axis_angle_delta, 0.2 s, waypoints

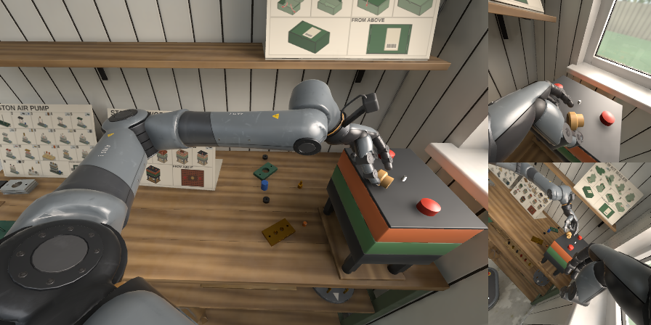R 291 -320 439, 0 0 -100, 77 64 1, 24, tips 16 26 124, 25 67 124, 6 67 125, -13 40 66. L 535 -56 318, -23 -67 -70, -97 22 11, 33, tips 17 -13 124, 27 -80 125, 6 -43 75, -13 -40 67. Base. Head 30 42. Camera 123 42 621, 64 37 -67, 50 -87 0

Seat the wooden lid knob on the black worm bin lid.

right position: 0.0 0.0 0.0; gripper: 2.4; thumb: 0.0 -0.1 0.0; index: 0.0 0.1 0.0; middle: 0.0 0.0 0.0; ring: 0.0 0.0 0.0
left position: 0.0 0.0 -1.1; rotation: 0.36 0.22 0.91 0.1; gripper: 3.3; thumb: 0.0 0.0 0.0; index: 0.0 0.0 0.0; middle: 0.0 0.0 -0.1; ring: 0.0 0.0 0.0
base: 0.0 0.0 0.0
